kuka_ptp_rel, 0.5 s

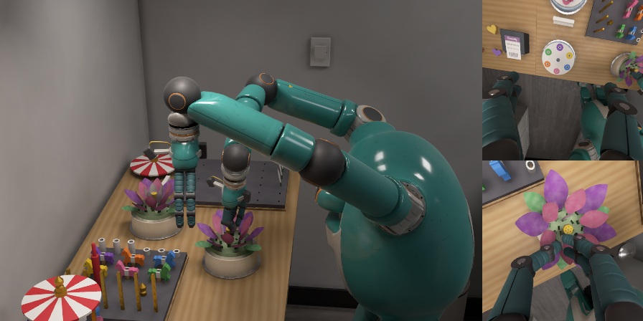R joints 122 31 -94 94 -72 87 19, 416 -4 156, 7 -25 -97, -44 -88 19, 0, tips 0 -10 146, 12 7 147, -12 8 147. L joints 141 67 -109 52 -60 114 -79, 488 375 441, 0 1 -100, 0 -100 -1, 126, tips 0 75 145, 12 -74 147, -12 -74 147. Torso joints 474. Base. Camera 344 1600 1148, 2 -89 -45, -100 -2 -2

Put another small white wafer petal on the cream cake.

R: PTP_REL {A1 -0.95, A2 -0.20, A3 -0.45, A4 -1.69, A5 -0.55, A6 0.05, A7 -2.20}
R: GRIP(0.0)
